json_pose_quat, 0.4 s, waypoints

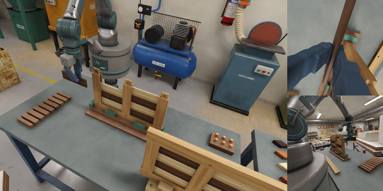R 600 185 1045, -2 -2 -100, -100 4 2, 7. Base. Camera 1137 716 1535, -74 -24 -63, -39 92 10
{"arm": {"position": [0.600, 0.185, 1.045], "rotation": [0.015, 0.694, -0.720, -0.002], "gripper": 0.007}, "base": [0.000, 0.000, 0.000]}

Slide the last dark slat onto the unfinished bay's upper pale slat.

{"arm": {"position": [0.547, 0.317, 1.133], "rotation": [0.006, 0.697, -0.717, 0.004], "gripper": 0.000}}
